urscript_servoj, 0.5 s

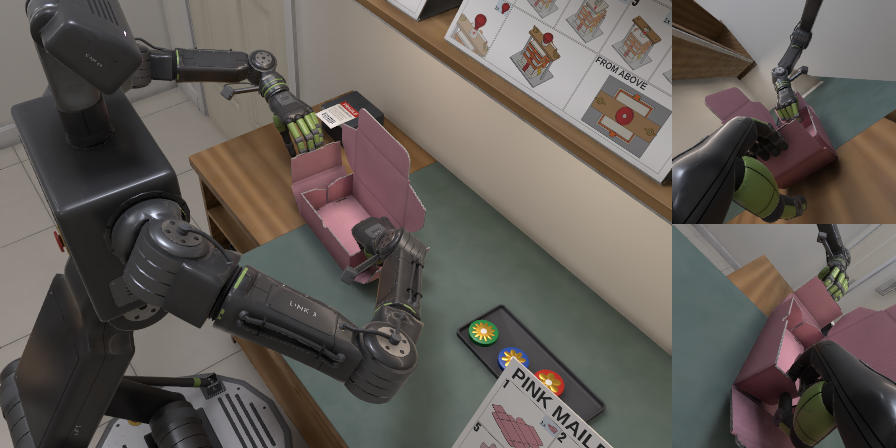R joints 58 45 -83 95 103 -34 -64, 461 -77 830, 20 21 -96, 1 98 22, 0, tips 16 38 104, 19 51 108, 7 45 63, -10 43 56, -18 37 90. L joints 48 55 -60 76 141 -70 -95, 459 217 897, 2 -52 -85, -1 85 -53, 59, tips 15 -10 125, 21 -84 125, 4 -84 125, -12 -85 122, -27 -87 109. Torso joints 440. Base. Camera -70 -857 1893, 35 60 -72, 86 -51 -1
servoj([1.0126, 0.7872, -1.4495, 1.6547, 1.7974, -0.5998, -1.1132]) # right
rq_move(255) # right
set_thumb([0.016, 0.038, 0.104]) # right
set_index([0.019, 0.051, 0.108]) # right
set_middle([0.007, 0.045, 0.063]) # right
set_ring([-0.010, 0.043, 0.056]) # right
set_little([-0.018, 0.037, 0.090]) # right
servoj([0.8335, 0.9644, -1.0505, 1.3200, 2.4578, -1.2148, -1.6655]) # left
rq_move(97) # left
set_thumb([0.015, -0.010, 0.125]) # left
set_index([0.021, -0.084, 0.125]) # left
set_middle([0.004, -0.084, 0.125]) # left
set_ring([-0.012, -0.085, 0.122]) # left
set_little([-0.027, -0.087, 0.109]) # left
set_torso([0.440])
set_base([0.000, 0.000, 0.0000])

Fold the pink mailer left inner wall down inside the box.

servoj([1.0001, 0.7613, -1.4414, 1.6013, 1.8485, -0.6391, -1.1404]) # right
rq_move(254) # right
set_thumb([0.020, 0.053, 0.096]) # right
set_index([0.023, 0.036, 0.096]) # right
set_middle([0.007, 0.044, 0.063]) # right
set_ring([-0.011, 0.043, 0.055]) # right
set_little([-0.020, 0.038, 0.092]) # right
servoj([0.7091, 0.7831, -0.8946, 1.2492, 2.4881, -1.2544, -1.7200]) # left
rq_move(95) # left
set_thumb([0.015, -0.009, 0.125]) # left
set_ring([-0.013, -0.085, 0.122]) # left
